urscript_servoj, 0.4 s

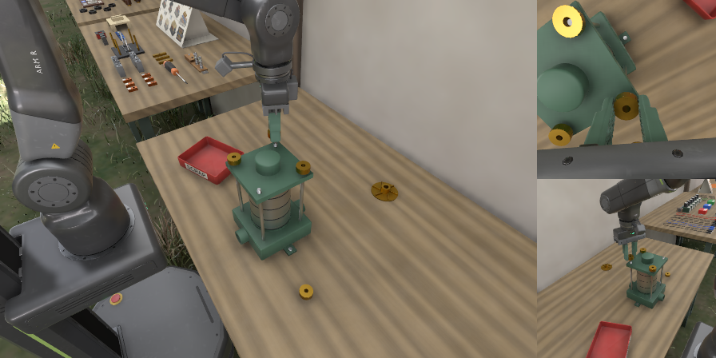R joints 8 22 92 0 66 -162, 471 -122 235, 0 0 -100, 44 90 0, 25. Torso joints 433. Camera 206 -574 604, 34 63 -70, 86 -51 -4
servoj([0.1361, 0.3805, 1.6066, 0.0029, 1.1503, -2.8261])
rq_move(197)
set_torso([0.433])

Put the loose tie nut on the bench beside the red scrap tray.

servoj([-0.0136, 0.3434, 1.6030, -0.0014, 1.1917, -2.0876])
rq_move(254)
